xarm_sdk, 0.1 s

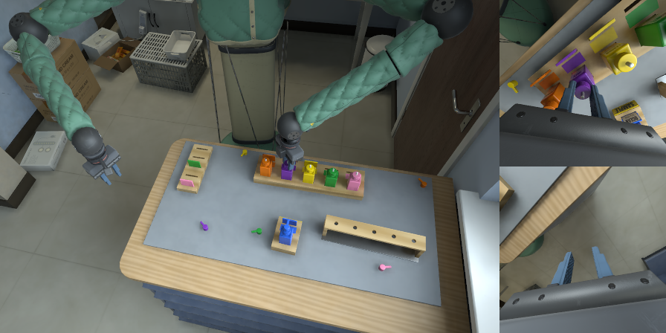R 693 -458 140, 0 0 -100, 80 -60 0, 36. L 623 173 116, 0 0 -100, 87 50 0, 27. Base. Camera 1351 107 1159, -56 -6 -82, -3 100 -5
right.set_servo_cartesian([693.4, -458.4, 139.6, 180.0, 0.1, 52.9])
right.set_gripper_position(276)
left.set_servo_cartesian([622.8, 173.1, 116.2, -179.9, 0.0, 119.8])
left.set_gripper_position(205)
base.move(0.0, 0.0, 0.0)

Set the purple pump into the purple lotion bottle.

right.set_servo_cartesian([693.5, -458.4, 140.2, 179.9, 0.1, 52.9])
left.set_servo_cartesian([623.4, 174.0, 115.1, -179.8, 0.0, 91.6])
left.set_gripper_position(161)
